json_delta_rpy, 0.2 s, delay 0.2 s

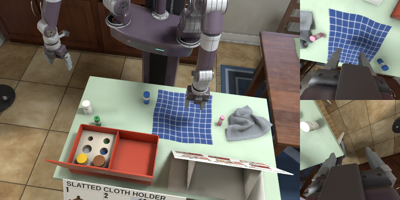R 367 -372 189, 0 0 -100, 0 -100 0, 94. L 346 310 150, -1 -1 -100, 27 -96 1, 59. Base. Camera 1074 322 1155, -56 -17 -81, -34 94 3

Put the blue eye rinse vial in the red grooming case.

{"right": {"position": {"x": 0.0, "y": -0.8, "z": -0.3}}, "left": {"position": {"x": 0.0, "y": -0.7, "z": 0.3}}, "base": {"forward": -0.1, "left": 1.4, "turn_left": 0.4}}
